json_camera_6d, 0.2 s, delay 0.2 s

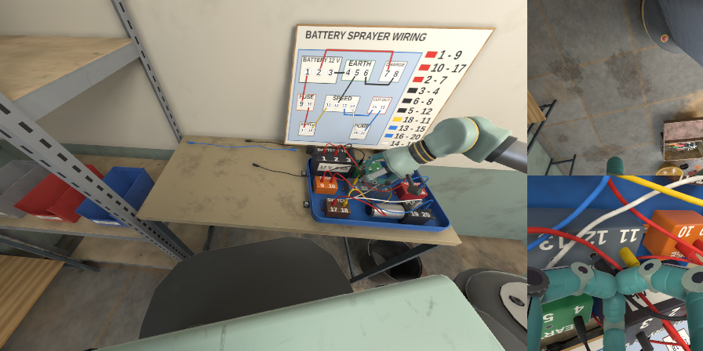R 334 6 583, -45 41 79, -79 -60 -14, 1, tips 0 -7 131, 8 4 132, -9 4 133. L -411 92 190, 0 64 77, 98 -13 11, 142, tips 0 82 147, 71 -41 147, -71 -41 147. Base. Head -10 50. Camera 531, 0 -64 -77
{"right": {"position": [0.334, 0.006, 0.583], "rotation": [-0.420, 0.686, -0.593, -0.786, -0.602, -0.140], "gripper": 0.001, "thumb": [0.000, -0.007, 0.131], "index": [0.008, 0.004, 0.132], "middle": [-0.009, 0.004, 0.133]}, "left": {"position": [-0.411, 0.092, 0.190], "rotation": [-0.173, -0.756, 0.632, 0.985, -0.132, 0.111], "gripper": 0.142, "thumb": [0.000, 0.082, 0.147], "index": [0.071, -0.041, 0.147], "middle": [-0.071, -0.041, 0.147]}, "base": [0.000, 0.000, 0.000], "head": [-0.173, 0.874]}

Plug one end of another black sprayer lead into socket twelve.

{"right": {"position": [0.337, 0.011, 0.585], "rotation": [-0.420, 0.685, -0.595, -0.786, -0.603, -0.139], "gripper": 0.000, "thumb": [0.000, -0.005, 0.130], "index": [0.001, 0.001, 0.127], "middle": [-0.001, 0.000, 0.126]}, "left": {"position": [-0.411, 0.092, 0.190], "rotation": [-0.173, -0.755, 0.633, 0.985, -0.132, 0.111], "gripper": 0.142, "thumb": [0.000, 0.082, 0.147], "index": [0.071, -0.041, 0.147], "middle": [-0.071, -0.041, 0.147]}, "base": [0.000, 0.000, 0.000], "head": [-0.173, 0.874]}
